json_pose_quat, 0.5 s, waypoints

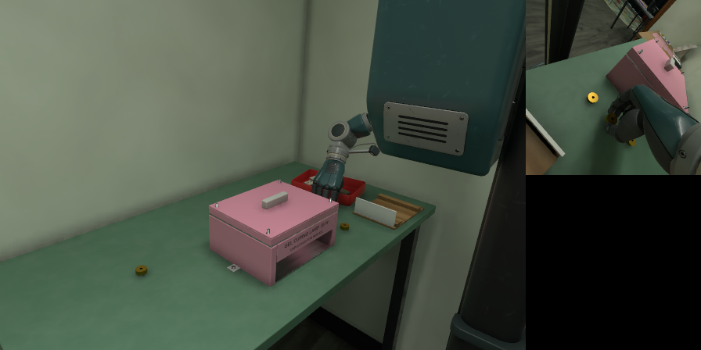R 365 -294 840, 0 0 -100, -25 97 0, 18, tips 15 30 124, 21 62 125, 4 63 125, -12 57 122, -27 59 109. Camera -114 592 1322, 60 -71 -36, -76 -65 3
{"arm": {"position": [0.365, -0.294, 0.840], "rotation": [0.001, -0.124, 0.992, -0.001], "gripper": 0.018, "thumb": [0.015, 0.030, 0.124], "index": [0.021, 0.062, 0.125], "middle": [0.004, 0.063, 0.125], "ring": [-0.012, 0.057, 0.122], "little": [-0.027, 0.059, 0.109]}}

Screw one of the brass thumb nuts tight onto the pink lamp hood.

{"arm": {"position": [0.350, -0.265, 0.917], "rotation": [0.003, -0.294, 0.956, 0.000], "gripper": 0.003, "thumb": [0.016, 0.042, 0.121], "index": [0.021, 0.055, 0.123], "middle": [0.004, 0.060, 0.123], "little": [-0.028, 0.060, 0.109]}}
